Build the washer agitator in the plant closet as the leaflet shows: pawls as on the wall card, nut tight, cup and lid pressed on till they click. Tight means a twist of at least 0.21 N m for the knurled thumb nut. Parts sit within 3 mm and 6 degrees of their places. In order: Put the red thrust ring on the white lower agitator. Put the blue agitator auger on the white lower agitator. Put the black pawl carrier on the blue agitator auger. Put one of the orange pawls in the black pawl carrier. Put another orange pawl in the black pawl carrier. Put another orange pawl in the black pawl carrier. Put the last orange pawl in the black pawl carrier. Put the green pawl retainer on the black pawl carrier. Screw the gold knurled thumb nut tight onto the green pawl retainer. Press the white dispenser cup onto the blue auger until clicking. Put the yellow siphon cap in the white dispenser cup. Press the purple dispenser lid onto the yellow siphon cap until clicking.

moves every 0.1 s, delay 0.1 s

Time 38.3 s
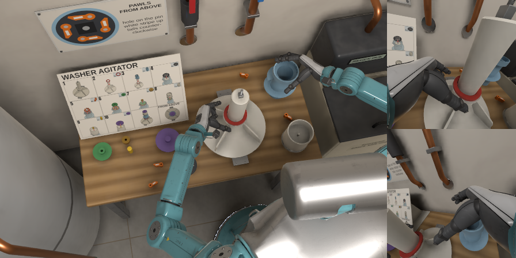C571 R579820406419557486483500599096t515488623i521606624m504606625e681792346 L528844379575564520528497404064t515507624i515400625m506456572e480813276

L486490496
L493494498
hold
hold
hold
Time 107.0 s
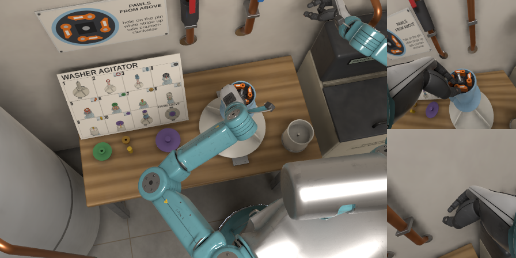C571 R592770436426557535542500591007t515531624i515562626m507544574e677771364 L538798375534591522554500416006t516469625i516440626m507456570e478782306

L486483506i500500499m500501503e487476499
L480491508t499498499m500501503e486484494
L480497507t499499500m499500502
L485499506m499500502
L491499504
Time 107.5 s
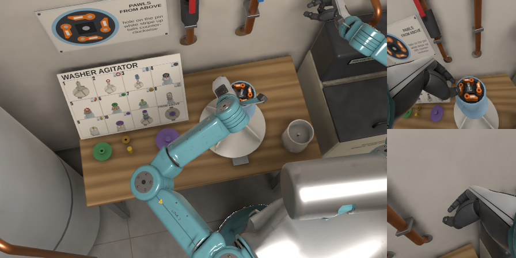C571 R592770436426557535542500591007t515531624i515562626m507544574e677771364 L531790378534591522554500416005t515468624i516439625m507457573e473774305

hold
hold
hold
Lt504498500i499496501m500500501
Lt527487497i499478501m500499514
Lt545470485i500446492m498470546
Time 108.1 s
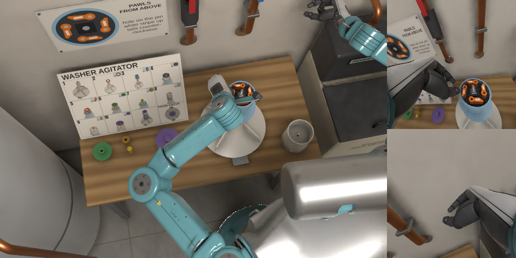C571 R592770436426557535542500591007t515531624i515562626m507544574e677771364 L529790379534591522554500416005t517467624i516436626m506457575e472774304

Lt546453469i508430477m497417544
Lt523446457i510442472m496398516
Lt497453461i508472482m501422487
Lt490473477i505491492
Lt494491493i501502503m502493494
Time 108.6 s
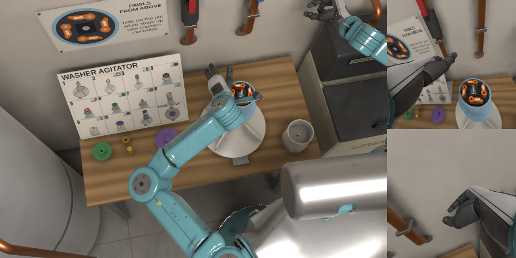C571 R592770436426557535542500591007t515531624i515562626m507544574e677771364 L529790379534591522554500416029t564403579i524361602m503356612e473774305

Lt498507506i496521517m500519511
Lt494521513i491554527m499567515
Lt482535512i492574521m501596483
Lt470544502i497567508m502579457
Lt471538493i500539498m503539455
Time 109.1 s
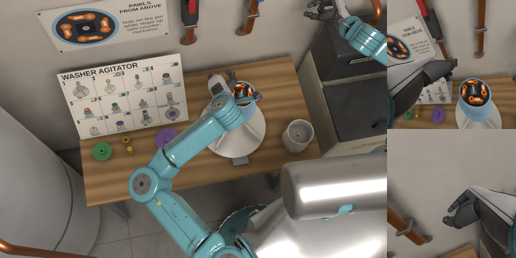C571 R592770436426557535542500591007t515531624i515562626m507544574e677771364 L529790379534591522554500416000t548423589i516421629m504436613e473774305

Lt480525494i501517497m501509478
Lt491511497i500505499m501502493
Lt496503498i500504499m500500495
L501503499t498502499i500504499
L501507498i500503499
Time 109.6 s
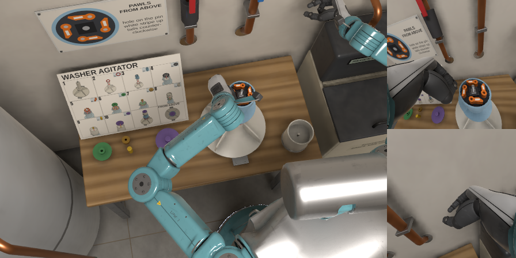C571 R592770436426557535542500591007t515531624i515562626m507544574e677771364 L529790379534591522554500416000t524454583i517449626m506456576e473774305

L501511497t499501499i500502499
L501513498t498500498i500501500
L500514500
L500515500i500501500
L500514500
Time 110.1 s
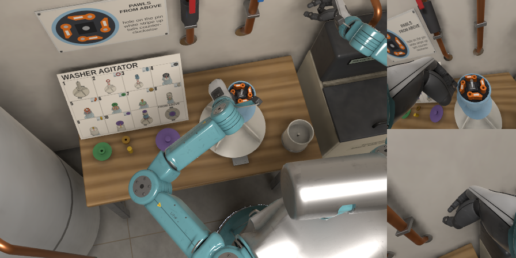C571 R592770436426557535542500591007t515531624i515562626m507544574e677771364 L529796378534591522554500416000t521455581i517452625m506456574e472778303

L500511500
L501507500
L501504500
L502502500
L503501500
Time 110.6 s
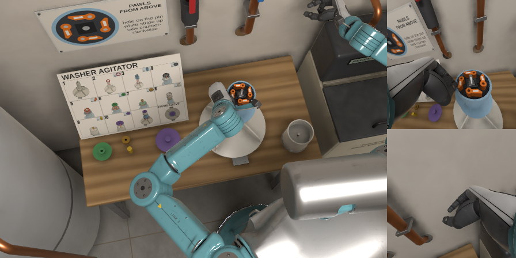C571 R592770436426557535542500591007t515531624i515562626m507544574e677771364 L530801378534591522554500416000t521456580i517453624m506456574e473781302

L503500499
L503500499i500499500
hold
hold
L500496500
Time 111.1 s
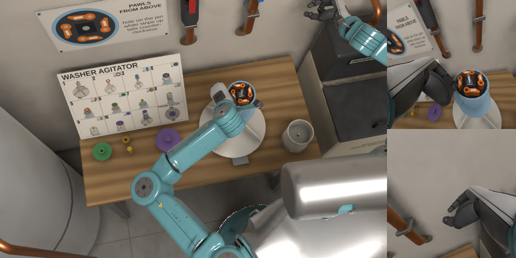C571 R592770436426557535542500591007t515531624i515562626m507544574e677771364 L531801378534591522554500416000t521456580i518454624m506456574e473781302

L498490500i500498501
L498483499
L499478499
L499479501e499485505
L496485504
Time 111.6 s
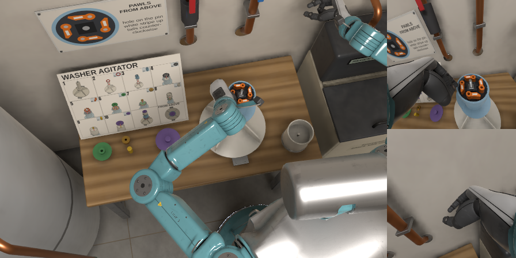C571 R592770436426557535542500591007t515531624i515562626m507544574e677771364 L530793377534591522554500416000t521456580i518452625m506456574e473778304

L495492504
L497496503
L499499501
hold
hold
L507503500
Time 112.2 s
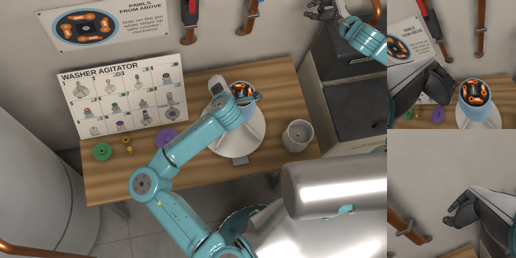C571 R592770436426557535542500591007t515531624i515562626m507544574e677771364 L529790379534591522554500416000t521456580i518452625m506456574e473774304

L514506499
L518508499
L516508500
L511510500
L506511500
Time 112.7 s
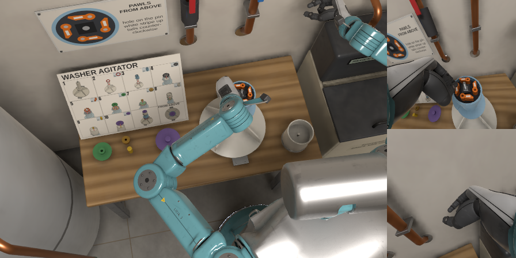C571 R592770436426557535542500591007t515531624i515562626m507544574e677771364 L535793378534591522554500416000t521456580i518452625m506456574e476776307

L504512500
L503512501
L502511501
L500509500
L499506500
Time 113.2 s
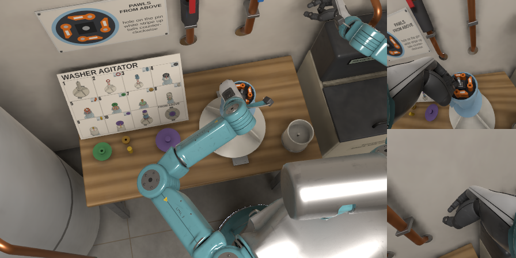C571 R592770436426557535542500591007t515531624i515562626m507544574e677771364 L538799379534591522554500416000t521456580i518452625m506456574e478780307

L499504499
L499502499
L498501499
hold
L500499500
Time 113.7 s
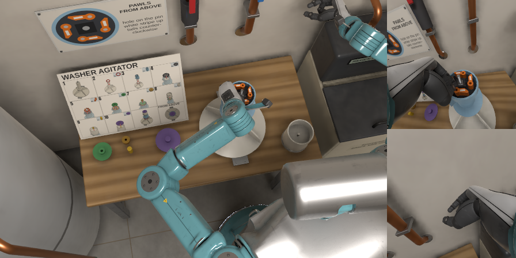C571 R592770436426557535542500591007t515531624i515562626m507544574e677771364 L537801378534591522554500416000t521456580i518452625m506456574e477781306

L501494500
L501489500
L498483500
L494479500e495485502
L488482500
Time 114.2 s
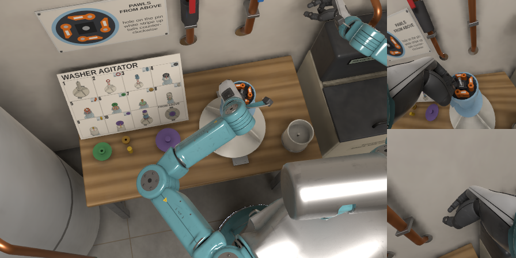C571 R592770436426557535542500591007t515531624i515562626m507544574e677771364 L537797378534591522554500416000t521456580i518452625m506456574e477779307

L483487501
L483492501
L487495501
L493497501
hold
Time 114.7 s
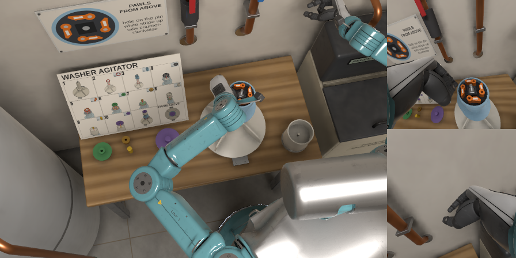C571 R592770436426557535542500591007t515531624i515562626m507544574e677771364 L530790379534591522554500416000t521456580i518452625m506456574e473774305

L500500500
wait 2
L489501497500498499500
L476501495501496498500
L462502493502493497500
L453503492504491496500
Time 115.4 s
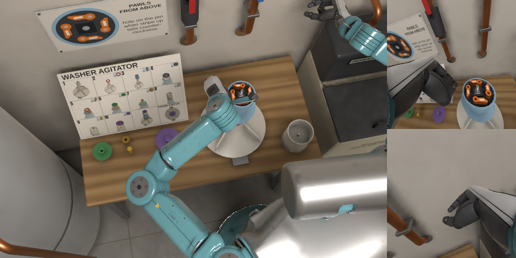C571 R592770436426557535542500591007t515531624i515562626m507544574e677771364 L524790378535591523556500417000t521456580i518452625m506456574e470775302

L446506491505489495500
L442508492506486494500e477509459
L441510492507484493500e480509459
L442512493508482493500e485511461
L443515493510479493500e490514462
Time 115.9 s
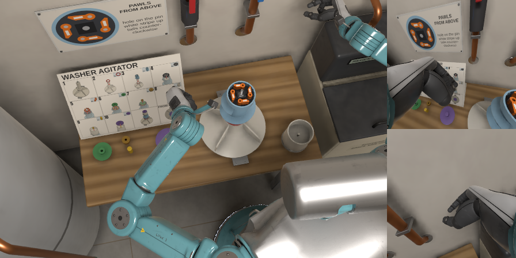C571 R592770436426557535542500591007t515531624i515562626m507544574e677771364 L496793375537584540573500432000t521456580i518452625m506456574e458780282

L444517492512476493500
L447517489513475494500
L450515487514474495500
L457512487513477496500
L466509488511481498500
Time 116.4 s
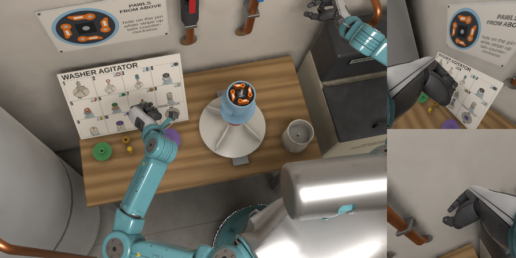C571 R592770436426557535542500591007t515531624i515562626m507544574e677771364 L467801372523568569595500468000t521456580i518452625m506456574e455789264

L476505490508486499500e502506488
L484503493506490499500e501503492
L492501496503495500500
hold
hold
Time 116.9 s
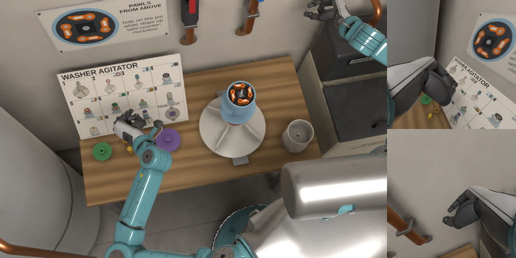C571 R592770436426557535542500591007t515531624i515562626m507544574e677771364 L454803368509557581599500490000t521456580i518452625m506456574e456792258

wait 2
R500501500 L500501501
R500506500e498511501 L500506501e510523503
R499515501e494527503 L500515501e521549506
R499524501e491540504 L500524501e529564508
R499527502e490545503 L499527501e533564510
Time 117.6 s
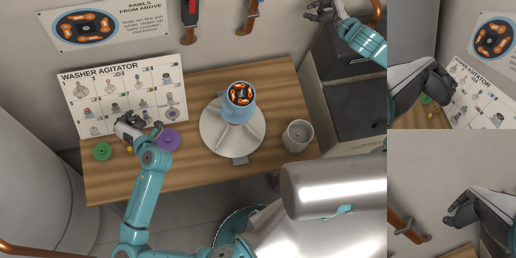C571 R592773436426557535542500591007t515531624i515562626m507544574e676776364 L454806368508558581600500490000t521456580i518452625m506456574e460802259

R500526500e489545502 L500526500e536561512
R500521499e488544503 L500521499e537555516
R501513499e485540506 L500514499e535548520
Re485529505 L500505500e532532519
R500499499 L501500500e521514512
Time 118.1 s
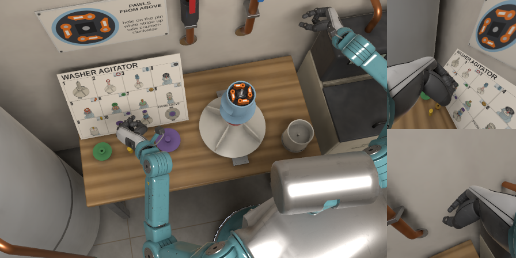C571 R592785436426557535542500591007t515531624i515562626m507544574e670799366 L454817368508558581600500490000t521456580i518452625m506456574e478832266

hold
hold
hold
hold
L500500500t500500503i499496501
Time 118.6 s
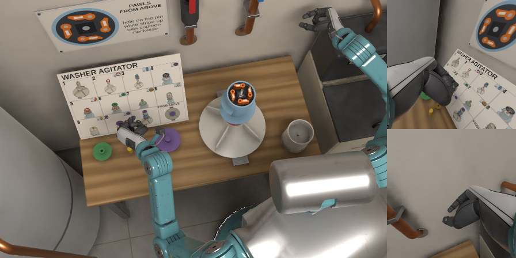C571 R592785436426557535542500591007t515531624i515562626m507544574e668802366 L454818368508558581600500490000t521456580i518452625m506456574e483836269

Lt499503520i497481504
Lt497522539i497460503
Lt495545540i498453500
Lt496549525i500459496
Lt498535507
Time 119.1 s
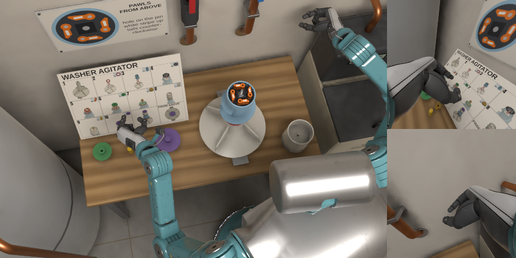C571 R592785436426557535542500591007t515531624i515562626m507544574e668802366 L454818368508558581600500490020t518473617i515420629m506456574e483836269

Lt499519498
hold
Li500497499
Lt500502499
Lt500497501i500502501
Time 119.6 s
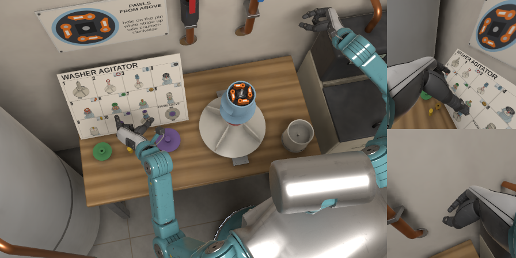C571 R592785436426557535542500591007t515531624i515562626m507544574e668802366 L454818368508558581600500490070t515511623i515397624m506456574e483836269

L496505498500497500500t500492501i500505501
L491513495500492500500
L484526494500490500500t500496501i500504501
L479538495500490500500t500497501i500504501m500500499
L475548495499491499500t500501500i500501500m500501500e510507487
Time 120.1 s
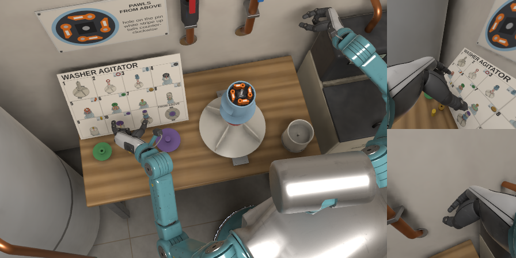C571 R592785436426557535542500591007t515531624i515562626m507544574e668802366 L449825366499558582600500501061t515504625i515401626m506456574e486837267

L473551494500493500500t500497500i500503500m500500499e507505487
L471551492500494500500m500500497e505504487
L470551490500495500500m500500497e504502490
L469547487500495500500t500502500i500498500m500500501e501501492
L468543484500496500500
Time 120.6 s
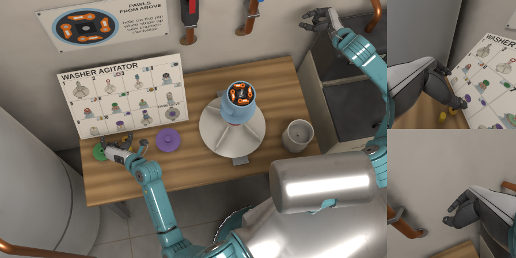C571 R592785436426557535542500591007t515531624i515562626m507544574e668802366 L433852362490558581599499512056t515501625i515405626m506456571e489840261

L470536483500497500500
L473528484500497500500
L479520486
L484513489
L490507493500499500500
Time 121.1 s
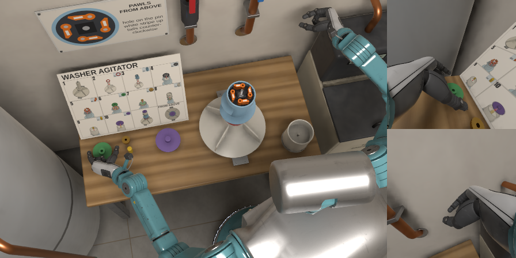C571 R592785436426557535542500591007t515531624i515562626m507544574e668802366 L419867355487558580599499517060t515504625i515402626m506456574e488839258

hold
hold
L500501501
L500505504499500501500
L499510507
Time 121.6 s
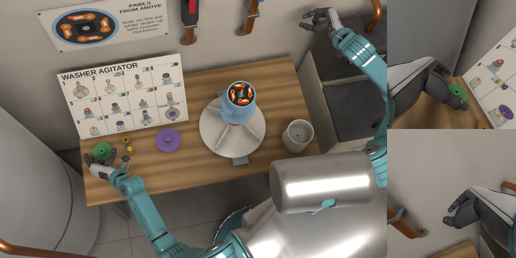C571 R592785436426557535542500591007t515531624i515562626m507544574e668802366 L417869354486558580598499518060t515504625i515403626m506456574e487839258

L499514509
L498515509
L499515506500501501500
L499514503
L500512501
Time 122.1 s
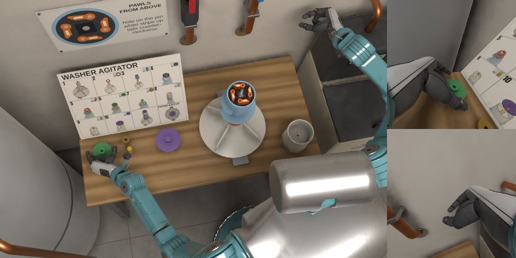C571 R592785436426557535542500591007t515531624i515562626m507544574e668802366 L417876358486558580599501517060t515504625i515403626m506456574e489839264

L501509500
hold
L500501500
hold
Lt500497500i500504500
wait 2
Lt500498499i500503499
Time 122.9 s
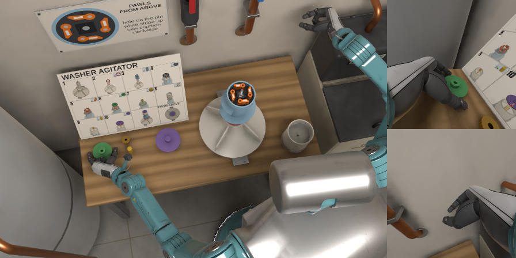C571 R592785436426557535542500591007t515531624i515562626m507544574e668802366 L417879358486558580599501517054t515501625i515407626m506456574e490839266

Lt500498499
Lt500497500i500504500
Lt500495500i500506500
Lt500494500i500506500
Li500505500
Lt499500500i500501500
Lt500496500i500505500m500500499
Li500506500m500500497
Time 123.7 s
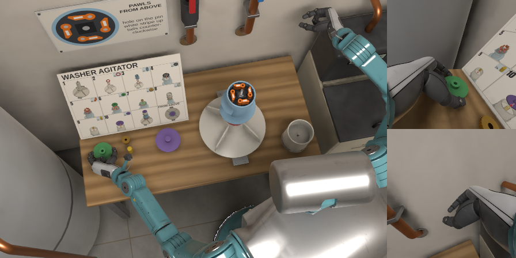C571 R592785436426557535542500591007t515531624i515562626m507544574e668802366 L417879358486558580599501517046t515496624i515413625m506456574e490839266

Lt500494500i500506500
Lt500494500i500506500m500500497
Lm500500497
Lm500500497
Lm500500497
L500499500
L500492500e495498495
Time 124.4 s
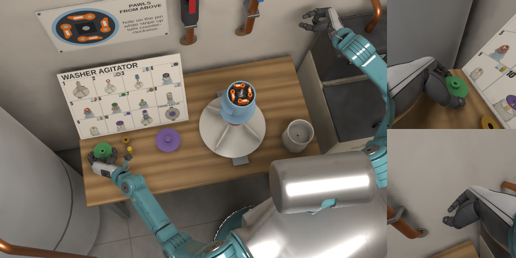C571 R592785436426557535542500591007t515531624i515562626m507544574e668802366 L417879358486558580599501517045t515495624i515415625m506456568e490839266

L501483500500501500500
L506474502500507500500
L515467504500515500500
L524459507500522500500
R500500500 L533454509499526499500
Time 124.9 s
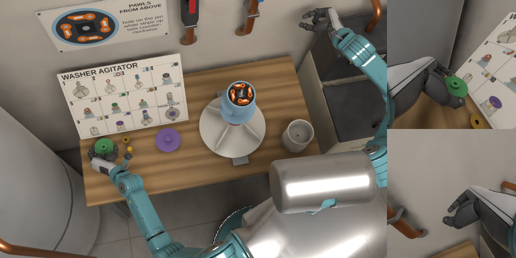C571 R592785436426557535542500591007t515531624i515562626m507544574e668802366 L421867359497558581600502503045t515495624i515415625m506456567e483837258

L538452510499526499500e457467472
L541453509500524499500e462466479
L543454509500522499500e469469487
L544454510500520499500e475472495
L545455510500518500500
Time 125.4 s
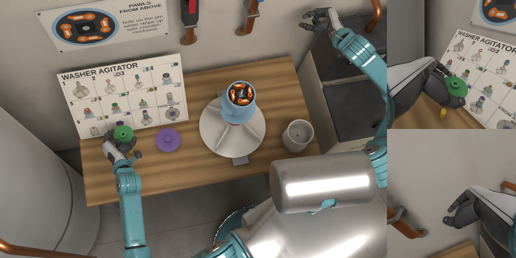C571 R592785436426557535542500591007t515531624i515562626m507544574e668802366 L444843363530559575592501462045t515495624i515415625m506456567e464823246

L547457510500517500500
L549458510500516499500
L550458510500515499500
L551459510500514500500
L551461510500513500500
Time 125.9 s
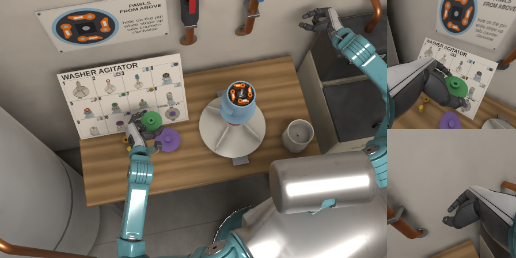C571 R592785436426557535542500591007t515531624i515562626m507544574e668802366 L470820368550559563578500438045t515495624i515415625m506456567e457814251

L552464510500512500500e497495531
L553465510500511500500e500495536
L554467511500510499500e503496540
L554468511500510499500
L555470512500510500500
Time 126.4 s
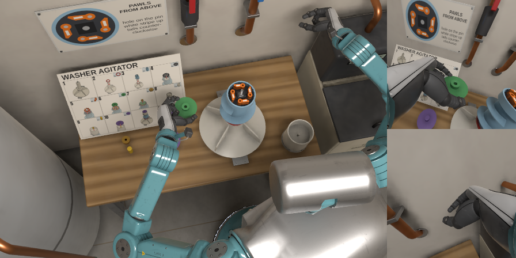C571 R592785436426557535542500591007t515531624i515562626m507544574e668802366 L499802372562559552564500423045t515495624i515415625m506456567e457812268

L556472512500510500500
L556475513500510500500
L555479514500510500500
L549484514500509500500
L541490513500508499500
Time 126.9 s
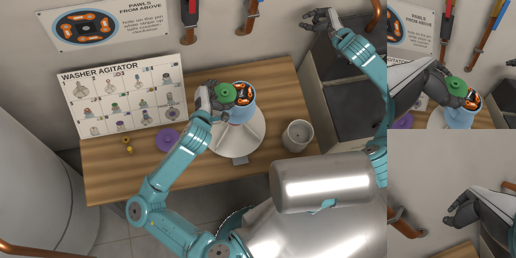C571 R592785436426557535542500591007t515531624i515562626m507544574e668802366 L528789378570560539549500413045t515495624i515415625m506456567e466808293

L530495511500506499500
L521499508501504500500
L510500504501502500500
L503500501
hold
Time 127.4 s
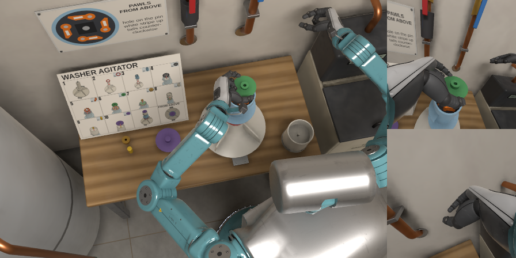C571 R592785436426557535542500591007t515531624i515562626m507544574e668802366 L540787381573559534542500409045t515495624i515415625m506456567e474806303

hold
L499505502e497500497
L498511503
L497512503
L498509501
L499508501
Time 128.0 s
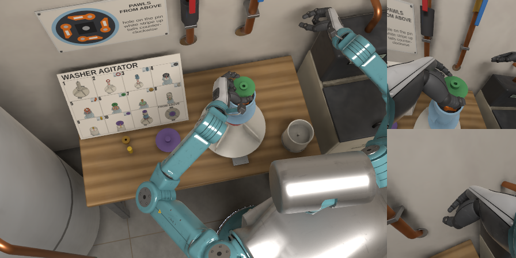C571 R592785436426557535542500591007t515531624i515562626m507544574e668802366 L540790382573559534542500409045t515495624i515415625m506456567e474807302

L500507500
L500508500
L500509500
L500511500
L500512500
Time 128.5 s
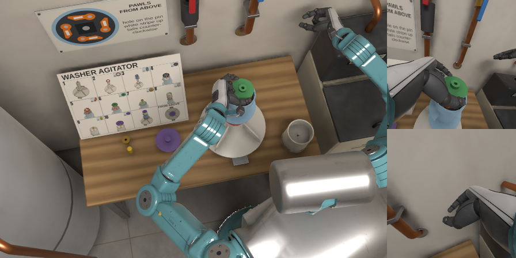C571 R592785436426557535542500591007t515531624i515562626m507544574e668802366 L540795383573559534542500409045t515495624i515415625m506456567e474810300

L500512500
L500510500
hold
hold
hold
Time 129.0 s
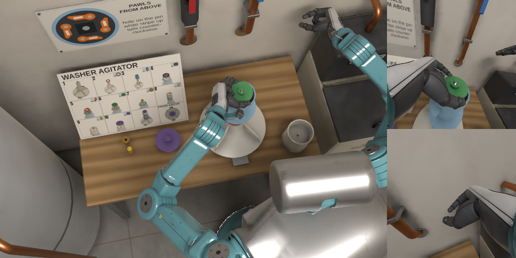C571 R592785436426557535542500591007t515531624i515562626m507544574e668802366 L540800382573559534542500409045t515495624i515415625m506456567e474813298

Lt500497500i500503500
L500500500500499500500t500501500i500501500
Li500499500
L501500500500500500500t500502500i500498500
Lt500502500i500497500
L500499500t500503500i500497500
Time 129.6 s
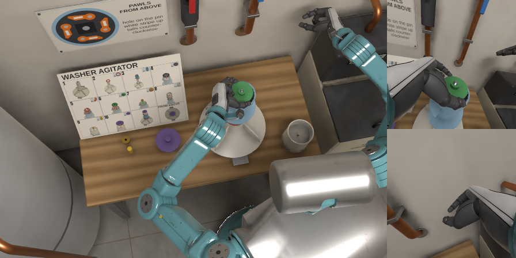C571 R592785436426557535542500591007t515531624i515562626m507544574e668802366 L540800383573559534543500410047t515497624i515413625m506456567e474813298

L497494499t500507500i500491500m500500503
L494488498t500505500m500500505
L490482495500501500500t500503500m500500505
L487479493m500500504
L485482492
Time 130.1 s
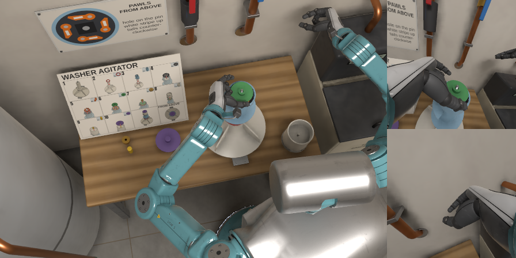C571 R592785436426557535542500591007t515531624i515562626m507544574e668802366 L537794381573559534542500409058t515503624i515404625m506456572e472810298

L484486492
L486490493m500500501
L489493495
L494496498
L498498499
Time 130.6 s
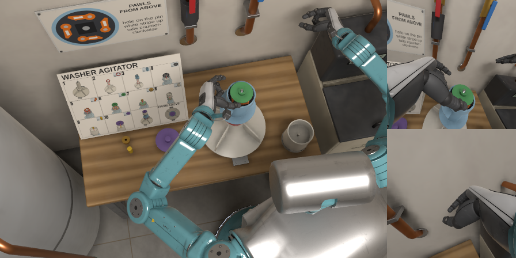C571 R592785436426557535542500591007t515531624i515562626m507544574e668802366 L530788378574559534542500409058t515503624i515404625m506456574e467807296

hold
L500500500
hold
Li501499500m500500501
Lt500502500i503497500m500499511
Lt500505500i506493500m499491532
Lt500508499i507492499m499462547
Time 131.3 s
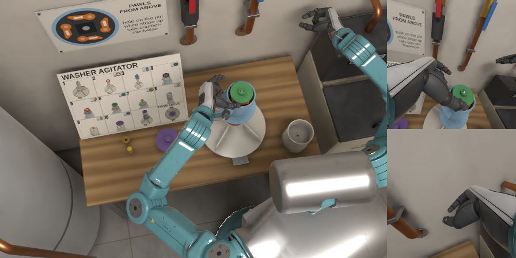C571 R592785436426557535542500591007t515531624i515562626m507544574e668802366 L529788378573559534542500409060t515504624i517402625m506457581e467806296

Li506494499m501440539
Lm501453519
Lm501471502
Lm500488499
hold
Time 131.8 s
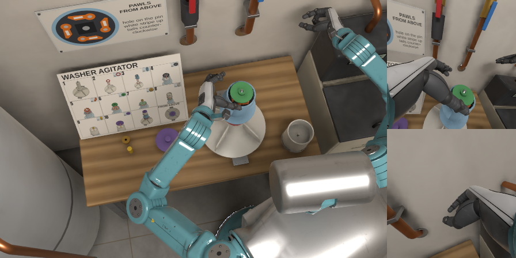C571 R592785436426557535542500591007t515531624i515562626m507544574e668802366 L530788378574559534542500409096t515511623i523395625m506399625e467806296

hold
hold
L488502502498496503500t500491501i500505501m500506500
L475506505496491507500t500485501i500511501m500511500
L462513505495488510500t500485501i500512500m500512500
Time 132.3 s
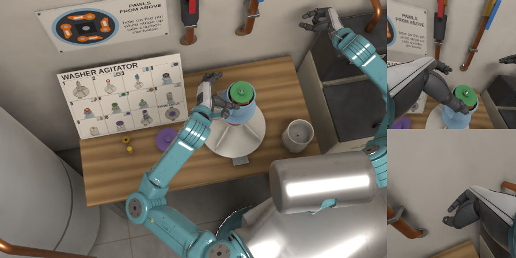C571 R592785436426557535542500591007t515531624i515562626m507544574e668802366 L526789379570562536545500411094t515507624i523399626m506397625e467806296

L455522504494486510500t500488500m500512500e487493487
L450530503493486510500t500488500i501507499m500512500
L449535502492486510500t500487500i501511500m500512500
L450539500492486509500t500494500i500513500m500512500
L452541498492487509500t500496500i500512500m500510500
